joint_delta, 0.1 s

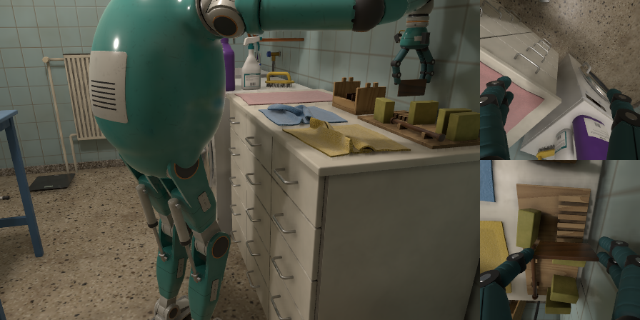R joints 53 80 -31 67 83 -100 28, 454 -578 1000, 1 0 -100, 86 -51 1, 87, tips 0 -44 145, 12 61 147, -12 60 147. L joints 72 80 -50 122 92 -93 -31, 400 272 1031, 14 0 -99, 0 100 0, 126, tips 0 75 145, 12 -74 147, -12 -74 147. Torso joints 487. Base. Camera -716 -889 1133, 72 61 -34, 64 -77 -1

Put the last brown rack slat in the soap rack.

R548493476524508473545485t500506500i500500500m500490501 B500500500
